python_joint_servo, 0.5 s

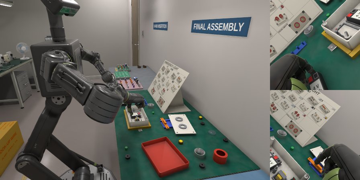R joints 73 57 -106 137 6 -56 89, 394 -103 126, 22 20 -95, 89 35 29, 44, tips 15 6 124, 15 87 125, 6 44 74, -10 40 66, -21 39 59. L joints 47 66 -91 132 10 -60 79, 343 212 21, -1 0 -100, -99 17 1, 38, tips 15 -10 124, 15 -82 125, 6 -44 74, -10 -40 66, -22 -39 60. Torso joints 459. Base. Camera 234 -902 564, 17 91 -37, 98 -19 -1
right.servo_j([1.274, 0.990, -1.854, 2.392, 0.097, -0.984, 1.551])
right.gripper.move(0.044)
right.move_thumb(0.015, 0.006, 0.124)
right.move_index(0.015, 0.087, 0.125)
right.move_middle(0.006, 0.044, 0.074)
right.move_ring(-0.010, 0.040, 0.066)
right.move_little(-0.021, 0.039, 0.059)
left.servo_j([0.814, 1.159, -1.596, 2.304, 0.181, -1.051, 1.371])
left.gripper.move(0.038)
left.move_thumb(0.015, -0.010, 0.124)
left.move_index(0.015, -0.082, 0.125)
left.move_middle(0.006, -0.044, 0.074)
left.move_ring(-0.010, -0.040, 0.066)
left.move_little(-0.022, -0.039, 0.060)
torso.move(0.459)
base.move(0.000, 0.000, 0.000)

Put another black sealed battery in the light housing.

right.gripper.move(0.096)
right.move_thumb(0.015, -0.012, 0.123)
right.move_index(0.023, 0.105, 0.124)
right.move_middle(0.003, 0.102, 0.126)
right.move_little(-0.021, 0.039, 0.058)
left.gripper.move(0.022)
left.move_thumb(0.016, -0.034, 0.121)
left.move_index(0.017, -0.058, 0.121)
left.move_middle(0.006, -0.044, 0.069)
left.move_ring(-0.010, -0.040, 0.061)
left.move_little(-0.020, -0.039, 0.055)
